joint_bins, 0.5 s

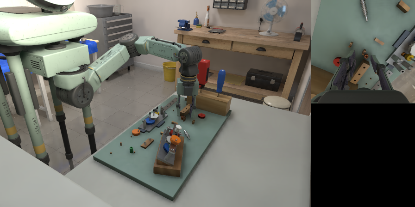R joints -90 111 81 107 -112 -92 40, 610 247 903, 0 0 -100, -86 -51 0, 42. Torso joints 574. Base. Camera 941 -519 1384, -47 75 -47, 84 54 1

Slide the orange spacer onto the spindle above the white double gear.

128 123 132 131 134 131 131 89 128 128 128 128
